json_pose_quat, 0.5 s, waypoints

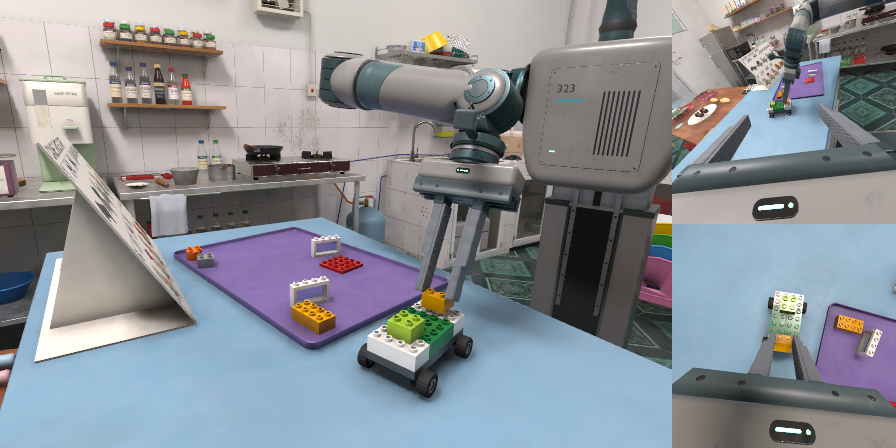R 665 -28 926, 43 3 -90, 6 -100 -1, 30. L 562 304 1109, 25 -90 -35, -97 -20 -17, 128. Base. Camera 1102 204 1135, -70 -67 -26, -69 72 1
{"right": {"position": [0.665, -0.028, 0.926], "rotation": [0.009, -0.974, -0.026, -0.223], "gripper": 0.030}, "left": {"position": [0.562, 0.304, 1.109], "rotation": [0.305, 0.605, -0.555, 0.483], "gripper": 0.128}, "base": [0.000, 0.000, 0.000]}

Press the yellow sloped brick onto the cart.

{"right": {"position": [0.665, -0.026, 0.921], "gripper": 0.020}, "left": {"rotation": [0.304, 0.605, -0.555, 0.483]}}
